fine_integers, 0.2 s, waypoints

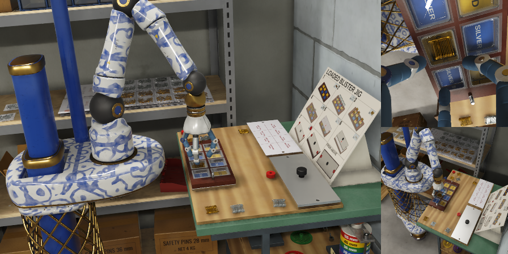R 341 -61 83, -1 0 -100, 70 -71 -1, 55, tips 0 -36 147, 31 18 146, -31 18 146. Base. Camera 195 -1430 766, 8 92 -39, 99 -12 -6
34063,-6085,8288,-29020,-11909,56,5504,0,-3563,14664,3059,1770,14647,-3079,1784,14625,0,0,0

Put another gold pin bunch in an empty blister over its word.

34181,-10506,8569,-28644,-12791,59,5513,0,-3572,14662,3156,1808,14629,-3084,1800,14619,-2,-1,0
